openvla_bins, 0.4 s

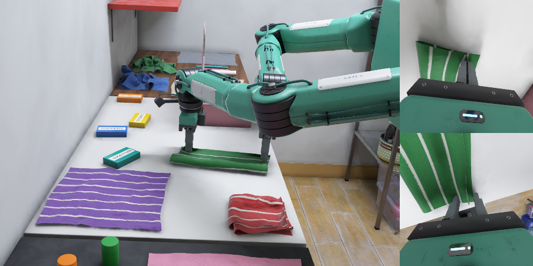R 191 59 1336, -5 90 44, 15 -43 89, 33. L -32 39 1361, -4 90 44, 14 -43 89, 2. Base. Camera 570, 4 -93 -38

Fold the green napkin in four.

128 128 128 128 128 128 66 128 128 128 128 128 128 8 128 128 128
